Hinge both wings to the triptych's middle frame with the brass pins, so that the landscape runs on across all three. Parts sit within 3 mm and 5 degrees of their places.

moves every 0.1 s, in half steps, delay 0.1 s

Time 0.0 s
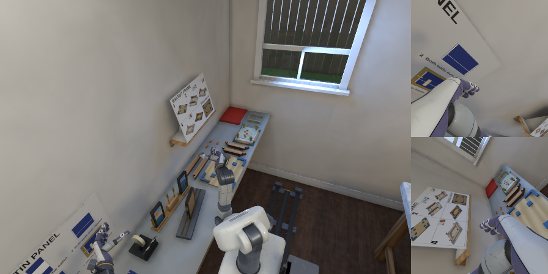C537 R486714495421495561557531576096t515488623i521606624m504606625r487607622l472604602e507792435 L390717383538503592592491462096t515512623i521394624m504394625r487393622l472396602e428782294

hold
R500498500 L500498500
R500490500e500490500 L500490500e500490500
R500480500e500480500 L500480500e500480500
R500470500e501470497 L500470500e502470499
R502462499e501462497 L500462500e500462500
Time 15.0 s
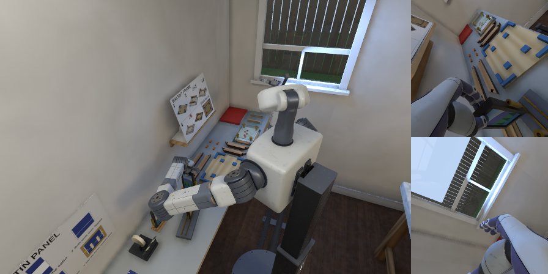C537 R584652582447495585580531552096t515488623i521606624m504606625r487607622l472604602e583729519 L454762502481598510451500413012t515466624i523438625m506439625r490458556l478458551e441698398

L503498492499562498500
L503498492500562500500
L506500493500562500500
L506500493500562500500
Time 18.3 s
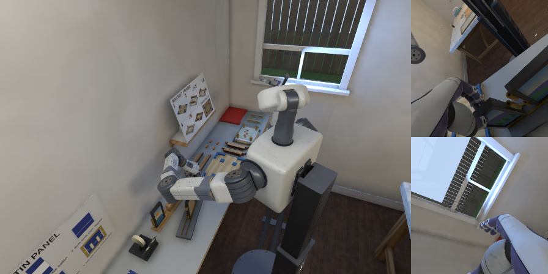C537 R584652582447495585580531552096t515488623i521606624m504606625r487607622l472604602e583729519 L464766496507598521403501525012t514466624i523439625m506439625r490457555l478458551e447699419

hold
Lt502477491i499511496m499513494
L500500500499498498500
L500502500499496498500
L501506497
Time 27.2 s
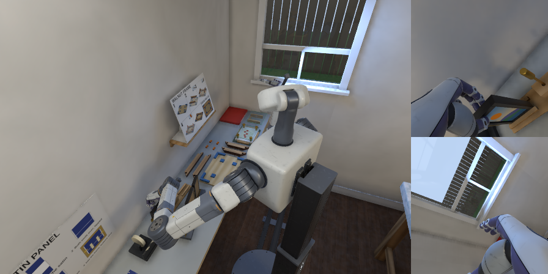C537 R584652582447495585580531552096t515488623i521606624m504606625r487607622l472604602e583729519 L410772448484594470588500453014t515467624i524439625m506439625r490460565l479461559e445703371

L500498500t502477491i498511496r500500497
L500486500i498512496r500500497l501499497
L500470500m499511495r500500497
L500462500r500500497l501499498
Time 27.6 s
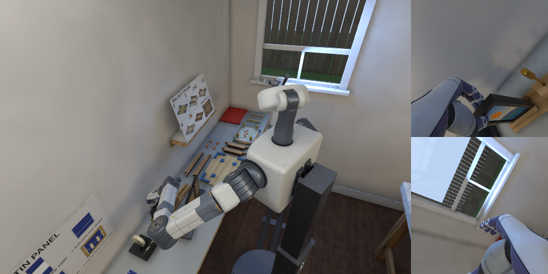C537 R584652582447495585580531552096t515488623i521606624m504606625r487607622l472604602e583729519 L410769448484594470588500453012t515466624i524439625m507439625r490460561l479460555e445702370

L501464502r500500497l500500498
L500476500
Lt502478492r500499497l500500498
L500498500
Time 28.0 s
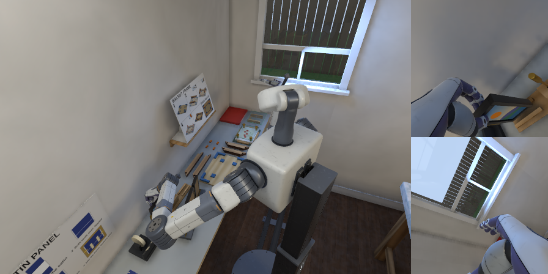C537 R584652582447495585580531552096t515488623i521606624m504606625r487607622l472604602e583729519 L410765448484594470588500453012t515466624i524439625m507439625r490460558l479460553e444701369

hold
Lr499499499l500499499
L504500499500504500500
L511498496500512500500
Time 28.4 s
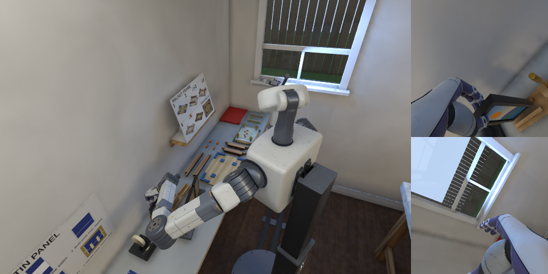C537 R584652582447495585580531552096t515488623i521606624m504606625r487607622l472604602e583729519 L410765448484594470588500453012t515466624i524439625m507439625r490459557l479459552e444701369

L524498491498526501500r500499499l500499499e499478470
L539496485498540501500
L548494479500552500500
L553494475499558498500
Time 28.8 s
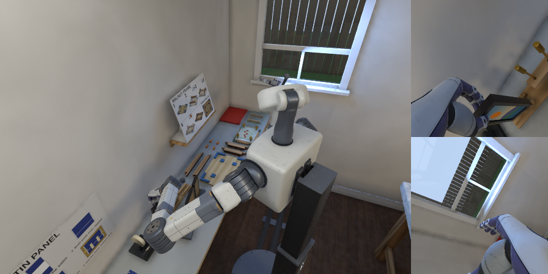C537 R584652582447495585580531552096t515488623i521606624m504606625r487607622l472604602e583729518 L417764446476594474573500432012t515466624i524439625m506439625r490458556l478458551e445695360

L553494477500562500500
L548494479500562500500
L540496482500562500500
L527498485499562498500
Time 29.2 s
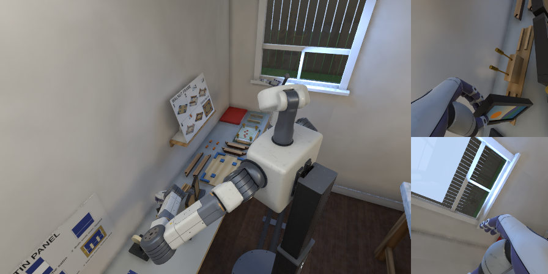C537 R584652582447495585580531552096t515488623i521606624m504606625r487607622l472604602e583729518 L426763442467593486537500407012t515466624i524439625m506439625r490458556l478458551e447686349

L517498489501562497500
L510498492501562497500
L508498493500558500500
L506498493500552500500
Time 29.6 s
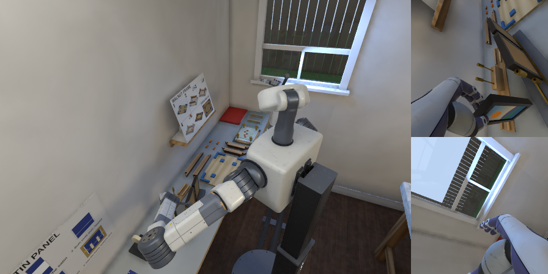C537 R584652582447495585580531552096t515488623i521606624m504606625r487607622l472604602e583729518 L429763440465594502490499400012t515466624i524439625m506439625r490458556l478458551e448678343

L504498494500546500500
L502498495502542499500
L502498495500540500500
L502498495500540500500
